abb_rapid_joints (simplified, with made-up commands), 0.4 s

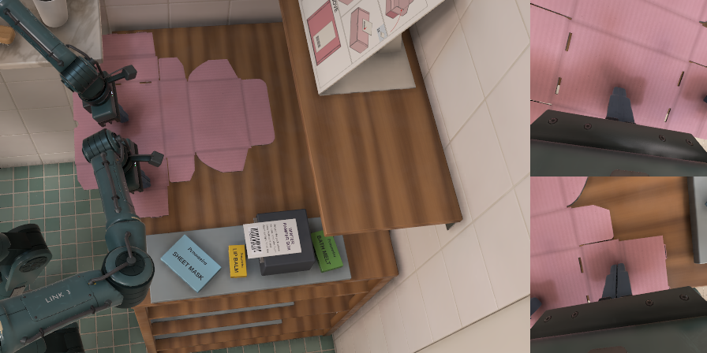R joints 70 0 -101 79 52 -80 102, 462 61 778, 33 -8 -94, -25 -97 0, 0. L joints 87 51 -122 105 58 -44 58, 476 237 778, 33 -9 -94, -23 -97 1, 0. Torso joints 385. Base. Camera 316 -525 2156, 27 32 -91, 90 -43 11
T_ROB_R: MoveAbsJ [70.0,-0.4,-100.8,78.8,51.6,-79.7,102.2], v10, fine, tool0;
T_ROB_R: g_MoveTo 0.2;
T_ROB_L: MoveAbsJ [87.3,50.5,-122.5,104.8,58.1,-44.2,57.9], v10, fine, tool0;
T_ROB_L: g_MoveTo 0.0;
Set_torso [384.9];
Set_base [0.0,0.0,0.0];

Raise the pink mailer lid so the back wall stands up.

T_ROB_R: MoveAbsJ [75.4,8.3,-98.4,89.9,44.8,-73.6,107.1], v200, fine, tool0;
T_ROB_R: g_MoveTo 53.2;
T_ROB_L: MoveAbsJ [91.4,60.4,-123.9,118.0,59.1,-50.2,53.9], v200, fine, tool0;
T_ROB_L: g_MoveTo 47.4;
Set_base [0.2,0.0,0.0];
